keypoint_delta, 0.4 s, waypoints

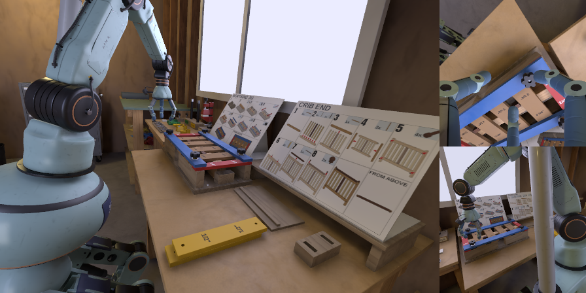R -274 158 983, 0 100 1, 66 -1 75, 70, tips 0 -44 146, 38 21 146, -36 22 146. Base. Camera 340, 2 28 96, 100 -8 0

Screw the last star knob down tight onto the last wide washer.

R465453458495500495501501502t500499500i501502500m498500500 B500500500
